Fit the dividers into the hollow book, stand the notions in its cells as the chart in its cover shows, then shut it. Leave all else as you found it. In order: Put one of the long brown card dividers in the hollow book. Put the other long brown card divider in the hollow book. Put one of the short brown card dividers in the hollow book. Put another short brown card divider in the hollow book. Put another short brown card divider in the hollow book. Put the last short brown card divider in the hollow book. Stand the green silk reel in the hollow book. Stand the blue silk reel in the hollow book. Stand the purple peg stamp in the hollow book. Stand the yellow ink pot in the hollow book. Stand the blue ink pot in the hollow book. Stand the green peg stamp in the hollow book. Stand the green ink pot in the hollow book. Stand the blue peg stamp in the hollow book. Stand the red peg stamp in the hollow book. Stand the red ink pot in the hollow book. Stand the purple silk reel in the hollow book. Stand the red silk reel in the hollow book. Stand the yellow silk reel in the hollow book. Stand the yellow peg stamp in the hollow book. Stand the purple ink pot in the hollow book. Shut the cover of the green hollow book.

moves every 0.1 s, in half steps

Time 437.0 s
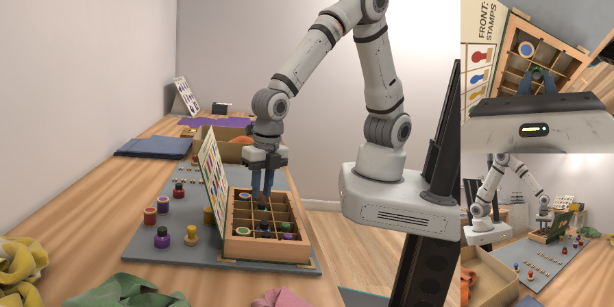C516 R527582439499600499588501548024e585459474

R471488592
R469492600
R467496604
R467496604
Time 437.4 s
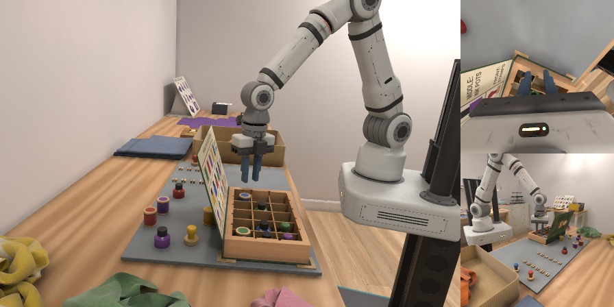C516 R520580459499600499588501548024e584457484

R467498602500500500500
R467498602
R467500602
R467500604
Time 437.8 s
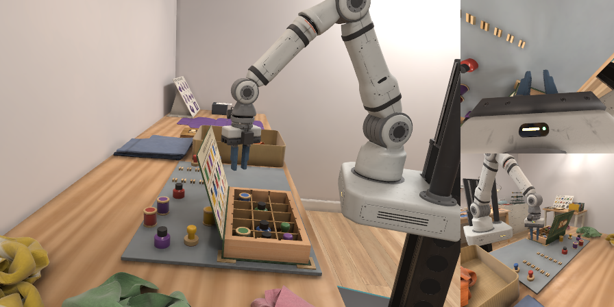C516 R512580482499600499588501548024e580458493

R467500604
R467500602
R469500602
R467500602
